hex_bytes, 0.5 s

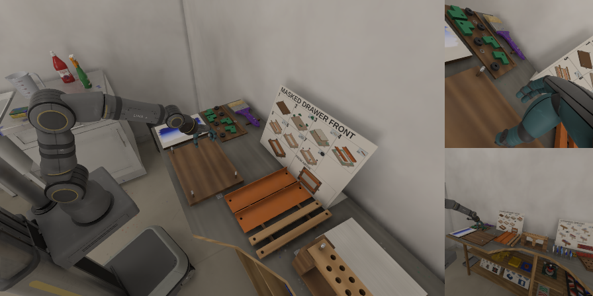R -107 586 627, 0 100 0, 83 0 56, 63, tips 13 1 105, 18 77 105, 3 77 105. Base. Camera 703, -4 71 71, 100 5 0

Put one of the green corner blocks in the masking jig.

805801801800800800380800800800800800800800800800C2CD695FD
